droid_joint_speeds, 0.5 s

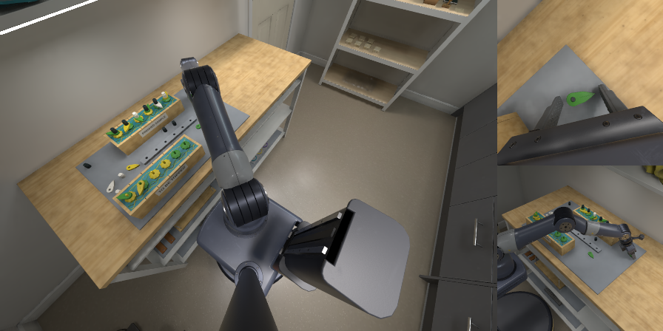R joints 33 75 31 3 48 -7, 705 -403 28, 40 -21 -89, -46 -89 0, 71. Torso joints 528. Base. Camera -21 99 674, 27 -39 -88, -82 -57 0

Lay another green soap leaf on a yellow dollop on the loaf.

[0.00, 0.00, 0.02, -0.01, -0.03, 0.01, 0.53, 0.000, 0.000, 0.000, 0.000]
